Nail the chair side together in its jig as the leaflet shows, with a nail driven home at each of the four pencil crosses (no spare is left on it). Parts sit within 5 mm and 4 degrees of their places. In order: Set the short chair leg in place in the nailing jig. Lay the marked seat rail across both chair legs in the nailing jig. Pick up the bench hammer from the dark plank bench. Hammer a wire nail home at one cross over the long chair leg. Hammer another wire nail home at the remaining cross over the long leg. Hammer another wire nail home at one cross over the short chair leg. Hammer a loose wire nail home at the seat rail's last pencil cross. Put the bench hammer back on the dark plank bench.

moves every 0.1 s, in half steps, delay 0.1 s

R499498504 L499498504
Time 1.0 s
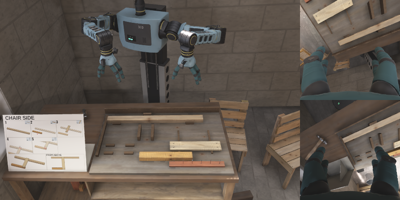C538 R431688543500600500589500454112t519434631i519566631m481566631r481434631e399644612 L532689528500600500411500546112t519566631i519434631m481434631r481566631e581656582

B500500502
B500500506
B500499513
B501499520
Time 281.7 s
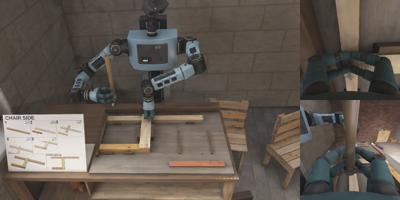C538 R430721544600500491491499400016t520485630i519517631m481517631r481483631e375728625 L481761537503600500488500401000t519506609i519493609m481494608r481506608e551686557

Ri498463476m498461475r498537477
Ri498463476m498461475r498537477
Ri498463476m498461475r498537477 Li500502499
Ri498463476m498461475r498537477
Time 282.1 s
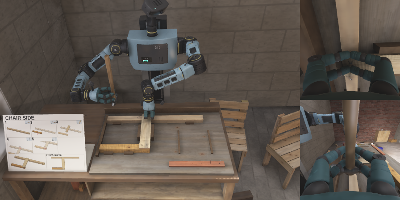C538 R430721544600500491491499400016t520485630i519517631m481517631r481483631e375728625 L481761537503600500488500401000t519506609i519494609m481494608r481506608e551686557

Ri498463476m498461475r498537477
Ri498463476m498461475r498537477 Lm500499500r500501500
Ri498463476m498461475r498537477 L502496501t500499499
Ri498463476m498461475r498537477 L502494501i500501498
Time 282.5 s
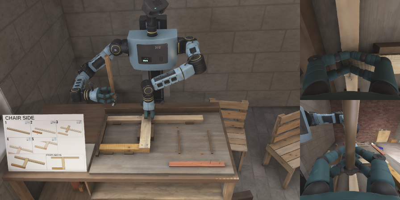C538 R430721544600500491491499400016t520485630i519517631m481517631r481483631e375728626 L481761537503600500488500401000t519506609i519494609m481494608r481507608e551686557

Ri498463476m498461475r498537477
Ri498463476m498461475r498537477 L503494503
Ri498463476m498461475r498537477 L503494503
Ri498463476m498461475r498537477 L503494503m500501500r500499500
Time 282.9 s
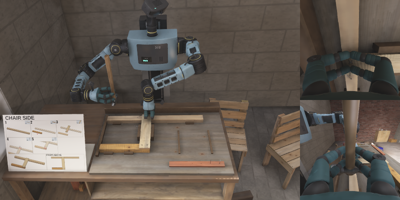C538 R430721544600500491491499400016t520485630i519517631m481517631r481483631e375728626 L481761537503600500488500401000t519506608i519493608m481493608r481508608e551686557

Ri498463476m498461475r498537477 Li500502499
Ri498463476m498461475r498537477 L502496501
Ri498463476m498461475r498537477
Ri498463476m498461475r498537477
Ri498463476m498461475r498537477 Lm500502499r500498499
Ri498463476m498461475r498537477
Ri498463476m498461475r498537477
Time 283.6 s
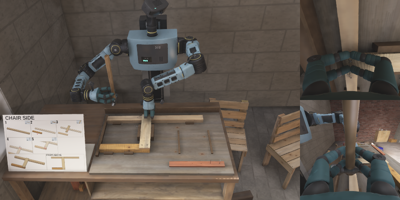C538 R430721544600500491491499400016t520485630i519517631m481517631r481483631e375728626 L481760536503600500488500401000t519506608i519493608m481494608r481507608e551685557

Ri498463476m498461475r498537477
Ri498463476m498461475r498537477 L502500504
Ri498463476m498461475r498537477 L502502504
Ri498463476m498461475r498537477 L503504503
Ri498463476m498461475r498537477 L503504503
Ri498463476m498461475r498537477 L503504503
Ri498463476m498461475r498537477
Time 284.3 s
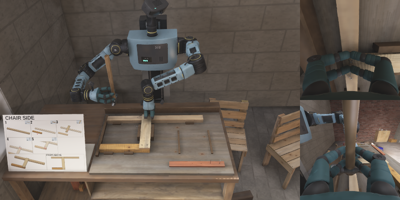C538 R430721544600500491491499400016t520485630i519517631m481517631r481483631e375728626 L481761537503600500488500401000t519506608i519493608m481494608r481507608e551686557

Ri498463476m498461475r498537477 L502502501
Ri498463476m498461475r498537477
Ri498463476m498461475r498537477
Ri498463476m498461475r498537477 L500498500
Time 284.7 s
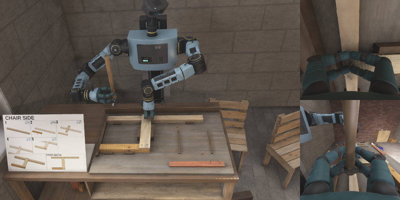C538 R430721544600500491491499400016t520485630i519517631m481517631r481483631e375728626 L481761537503600500488500401000t519506608i519493608m481494608r481506608e551686557

Ri498463476m498461475r498537477 L500498497
Ri498463476m498461475r498537477 L500500497
Ri498463476m498461475r498537477 L500500497m500499500r500501500
Ri498463476m498461475r498537477 L500498497
